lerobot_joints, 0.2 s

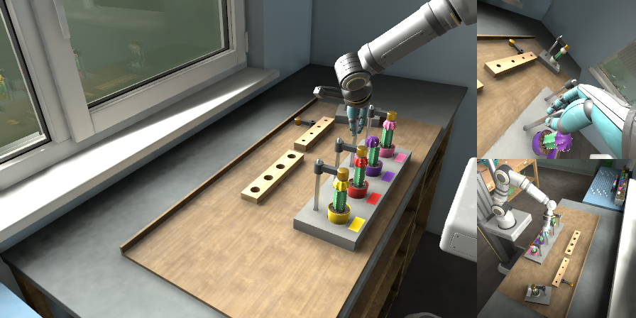R joints -16 18 -3 111 -39 67 125, 436 -17 148, 0 0 -100, -1 -100 0, 4, tips 13 29 104, 21 45 105, 5 47 105. Torso joints 537. Base. Camera 149 877 615, 51 -69 -52, -82 -57 -5
{"j1.pos": -16.0, "j2.pos": 17.8, "j3.pos": -2.6, "j4.pos": 111.4, "j5.pos": -38.7, "j6.pos": 66.5, "j7.pos": 124.7, "grip.pos": 5, "thumb_x.pos": 12.9, "thumb_y.pos": 29.2, "thumb_z.pos": 104.3, "index_x.pos": 20.6, "index_y.pos": 45.3, "index_z.pos": 105.3, "middle_x.pos": 5.4, "middle_y.pos": 47.1, "middle_z.pos": 104.9, "t1.pos": 536.5, "forward.pos": 0.0, "left.pos": 0.0, "turn_left.pos": 0.0}

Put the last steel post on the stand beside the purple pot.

{"j1.pos": -16.0, "j2.pos": 16.1, "j3.pos": -2.6, "j4.pos": 110.7, "j5.pos": -38.2, "j6.pos": 68.5, "j7.pos": 123.1, "grip.pos": 8, "thumb_x.pos": 13.0, "thumb_y.pos": 28.7, "thumb_z.pos": 104.0, "index_x.pos": 20.4, "index_y.pos": 45.9, "index_z.pos": 105.2, "middle_x.pos": 5.4, "middle_y.pos": 48.1, "middle_z.pos": 104.9, "t1.pos": 536.5, "forward.pos": 0.0, "left.pos": -0.1, "turn_left.pos": 0.0}
